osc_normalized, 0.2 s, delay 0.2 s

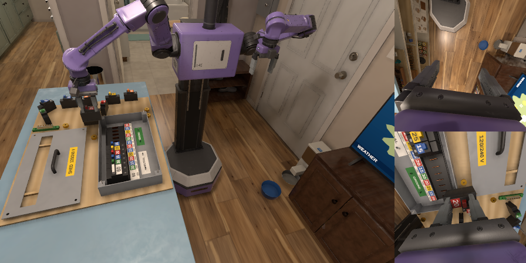R 285 -595 1004, 0 0 -100, 1 -100 0, 39. L 300 197 1135, 0 0 -100, 0 100 0, 94. Base. Camera 1115 -430 1562, -70 28 -66, 30 95 9

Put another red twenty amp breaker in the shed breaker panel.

[0.188, 0.145, -0.069, 0.000, 0.000, 0.000, 0.38, 0.000, 0.000, 0.000, 0.000, 0.000, 0.000, -1.00, 0.000, 0.000, 0.000]
